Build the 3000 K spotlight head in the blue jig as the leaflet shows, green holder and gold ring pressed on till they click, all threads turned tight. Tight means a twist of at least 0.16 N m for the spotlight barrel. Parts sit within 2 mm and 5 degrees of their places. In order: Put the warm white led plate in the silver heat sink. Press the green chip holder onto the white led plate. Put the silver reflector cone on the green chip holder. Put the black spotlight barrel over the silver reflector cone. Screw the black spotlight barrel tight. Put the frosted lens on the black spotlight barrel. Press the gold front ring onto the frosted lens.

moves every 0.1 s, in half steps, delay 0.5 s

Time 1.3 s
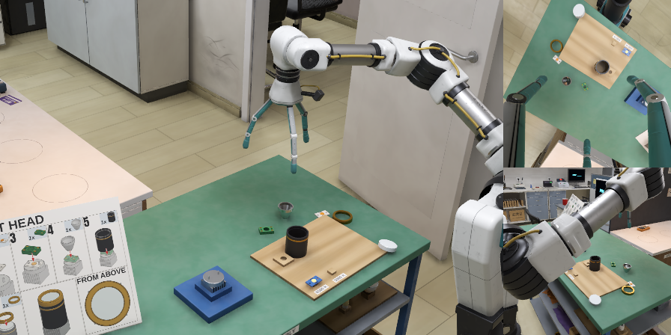C531 R530725656500600500430500429175t500404700i583548700m417548700e620667670

R501498496
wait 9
R506500498t500506500i495497500m505497500
R510504497499500502500t500512500i490494500m510494500
R518508499t500512500i490494500m510494500
R525514499t500511500i491495500m509495500
R533520498497500503500t500511500i490495500m510495500
R539526499497502503500t500511500i490495500m510495500
R548532498497502503500t500511500i491495500m509495500
R554540499497502503500t500511500i491494500m509494500
R558548499497500503500t500511500i491494500m509494500e560518547
R561554501495500504500t500511500i491494500m510494500e562520546
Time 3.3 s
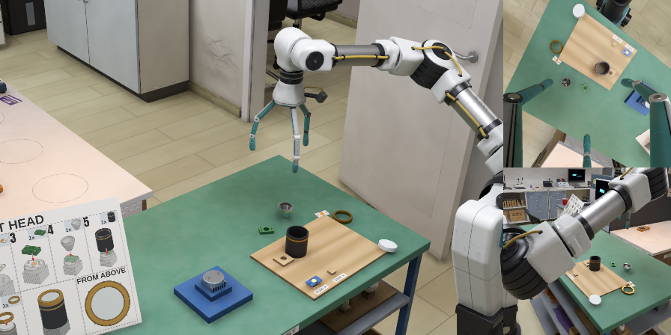C531 R533727657499600499430499429148t500420700i570540700m430540700e624668674

R565558499495500504500t500511500i490494500m510494500
R565560499495502504500t500511500i490495500m510494500
R564560498495502504500t500511500i490495500m510494500
R562562498495502504500t500512495i490494499m510494498
R562564498495500504500t500512485i490494490m510494488
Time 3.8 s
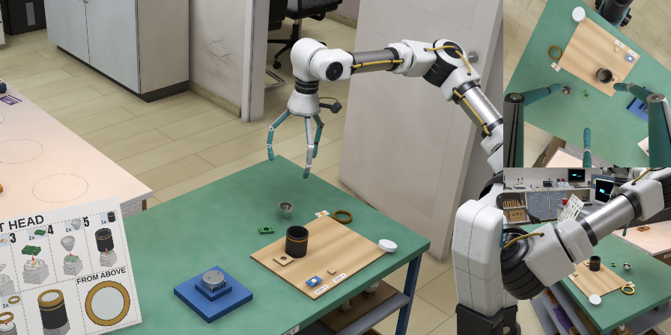C531 R543735657496600497429495430112t500438700i555531700m445531700e636671684

R561564501497500503500t500512475i490494481m510494479e562534534
R561566501495500504500t500511474i490494470m511494471e565532531
R558564499t500503498i496498497m504498499e562532527
R558566499495502504500t500511496i486492494m513493494
R556566500t500502495i498499493m501499493
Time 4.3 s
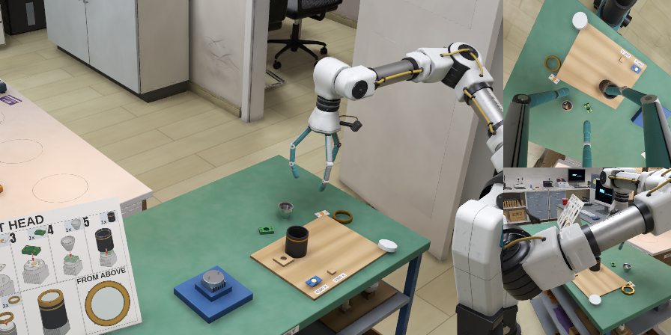C531 R557749657492599493429490431069t500460693i536521697m464520696e649677693

R556568498497502503500t500506494i491495492m508495492
R554566499497500503500t500511493i487492491m513492492
R551564497497500503500t500498498i503502497m497502497
R546562499497500503500t500493498i509505497m492505497
R537556497497502503500e541534511
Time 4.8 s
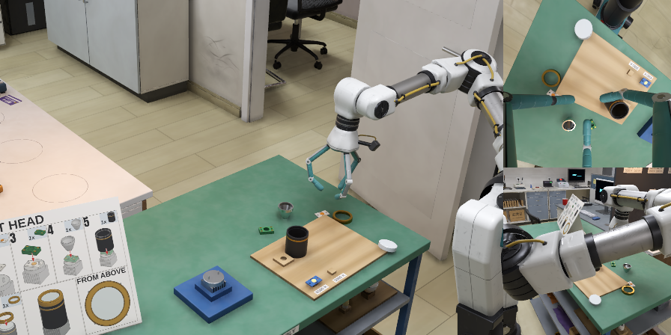C531 R569764658490599490429486432033t500476671i519511674m481511673e662684698

R527552498497502503500i505503500
R518544499
R510538497499500502500
R506526498
R501518498
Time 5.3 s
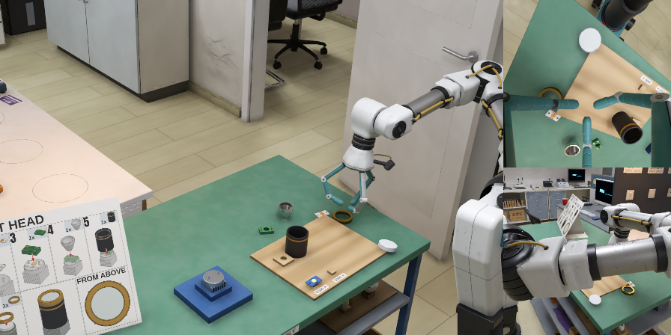C531 R579776658487598488429483432040t500473667i523513668m477513667e672693702

R501510498
hold
hold
hold
hold
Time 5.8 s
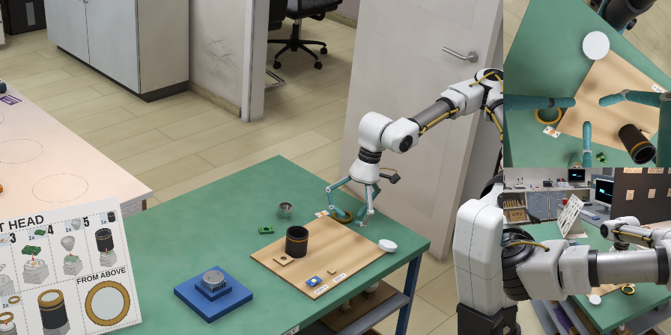C531 R582785658486598487429480433045t500471667i525515668m475514667e675697703

hold
hold
R501496496
hold
hold
R499498496
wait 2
R497518497
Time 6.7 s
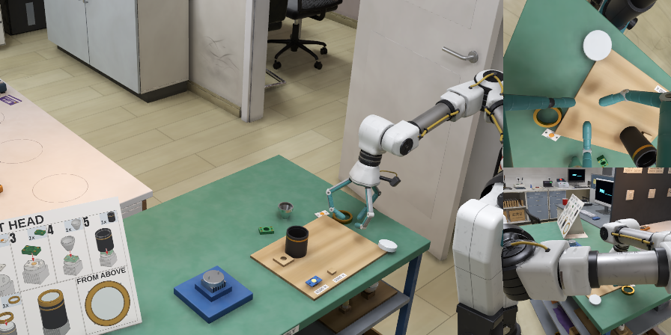C531 R582786658486598487429480433045t500471667i525515668m475514667e675698703

R497538497
R498552499
R498548499e497520503
R499536496e499514502
R498522494e501510502
R496510493
R493504492
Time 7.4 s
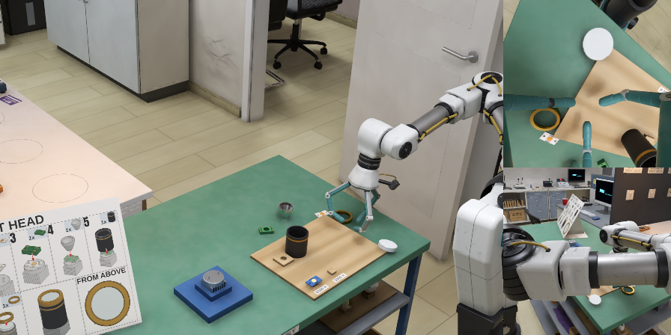C531 R581792658486598487429481433045t500471667i525515668m475514667e674701703

R492500488
R490498486
R488498487
R487498485t500501500
R487498485
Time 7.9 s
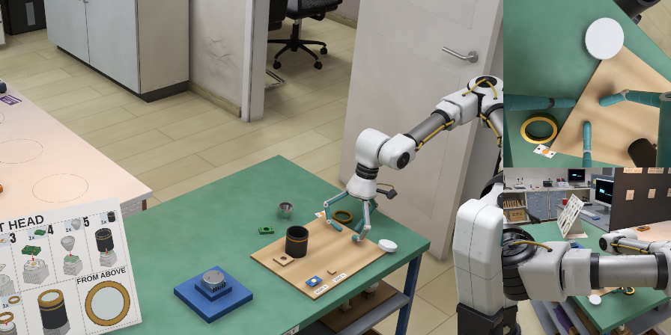C531 R581796657486598487429480433045t500471667i525515668m475514667e672703703

R488498487
R491498490
Rt500502500
R499494498
R504486501
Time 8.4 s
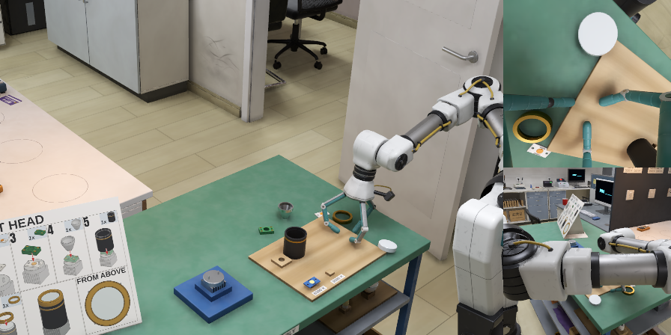C531 R579796655486598487429480433045t500470668i525515668m475514667e669703703

R504474501
R502466499
R501472498
Rt500499500
hold
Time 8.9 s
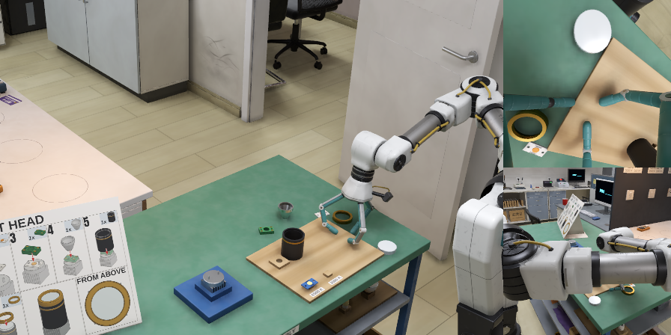C531 R578795655486598487429480433044t500472668i525515668m475514667e668702703

hold
hold
R498490501499504498500
R495482506499512498500
R491474513498532494500e499478496
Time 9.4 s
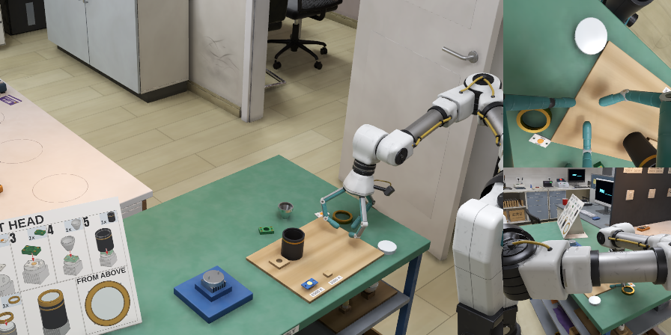C531 R578791655486598487429480433045t500471668i525515668m475514667e669700703

R488470522498554488500
R481472535497576484500
R474474547497592482500
R468482562497604482500
R465486571499612482500e469482493
R462494576501616483500e464480492
R463500578501616483500e459486489
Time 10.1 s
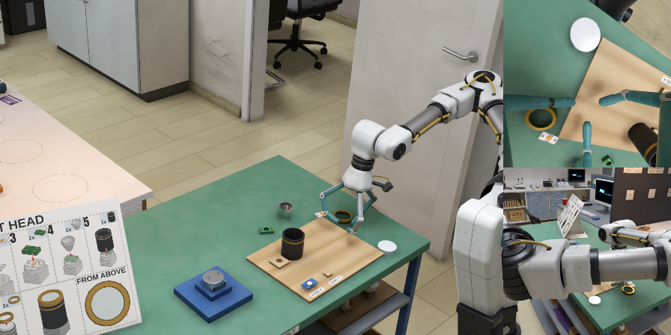C531 R576787659488599489413484454045t500471668i525515668m475514667e667696702

R465508573504612486500e460494491
R467514564505606488500e460496491
R475524549505594490500
R482528537506580492500
R490528522505556496500
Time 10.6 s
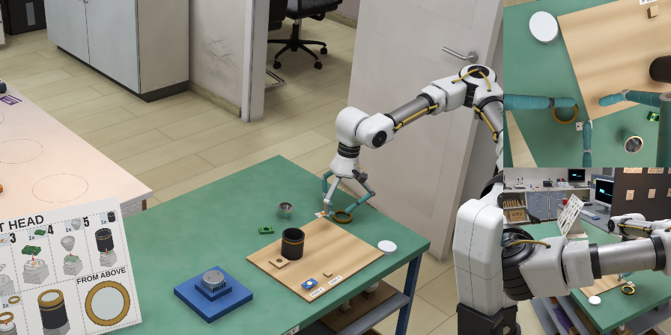C531 R570785672494600494403495523045t500471668i525515668m475514667e660693700

R495526512504532499500
R497516503
R499508498502504499500
hold
hold
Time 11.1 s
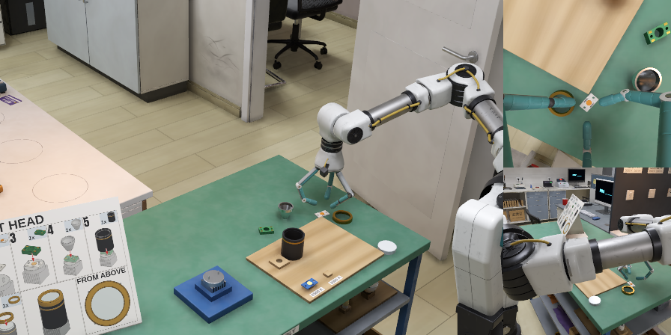C531 R565789684500600499440501580045t500471668i525515668m475514667e653693699

R499498498
hold
hold
hold
R498514499
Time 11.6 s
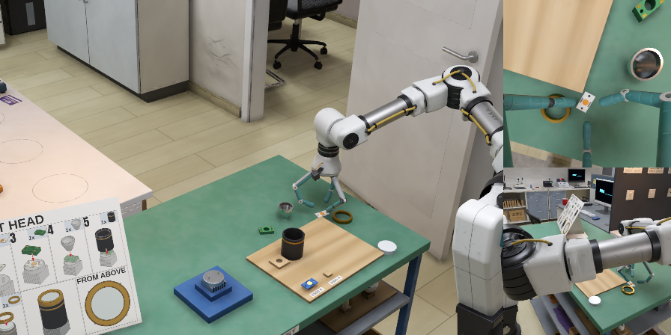C531 R564792686500600500448500585045t500471668i525515668m475514667e652694699

R496528501
R496534501500498500500
R498526501
R499514498
R501508498
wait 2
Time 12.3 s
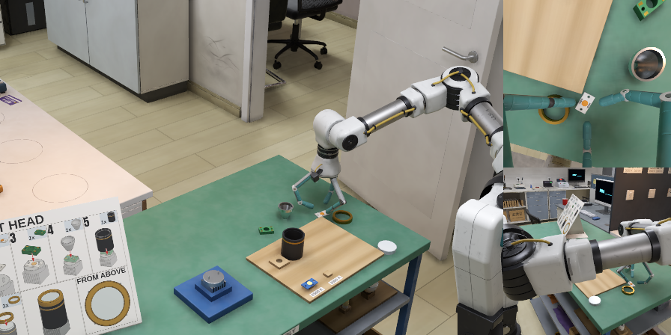C531 R564796686500600500448500585045t500471668i525515668m475514667e651696699

hold
Rt500505500i496497500m504498500
hold
Rt500505500i495497500m504498500
Rt500505500i495498500m504498500
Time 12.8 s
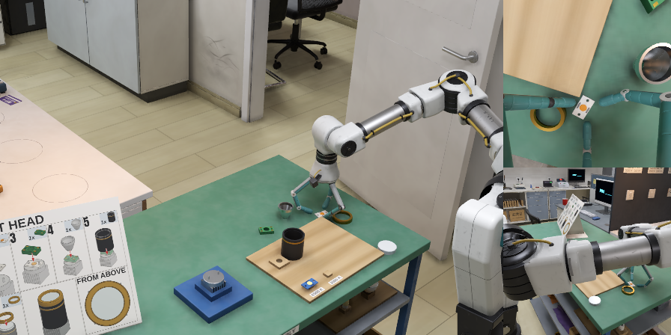C531 R564798686500600500447500585045t500471667i525515668m475514667e650698699

Ri495498500m504497500
Rt500504500i495498500m504497500
Rt500499501i496497500m504497500
Ri496497500m499500500
Rt500499500i496496499
Ri496496500m498501500
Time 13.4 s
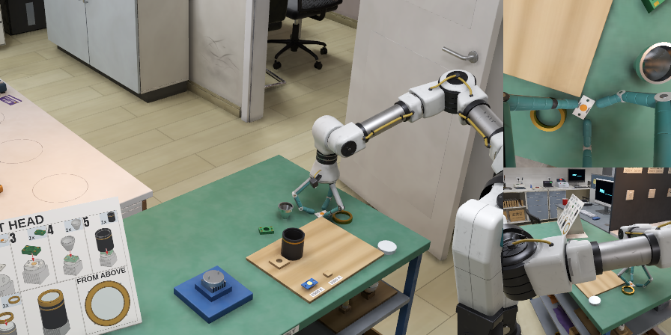C531 R564798686500600500447500585029t500479667i518511668m481511667e650698699

Rt500502499i499498499m502499499
Rt500505498i497497497m506497497
Ri496497496m506496497
hold
Ri496496498m502498500
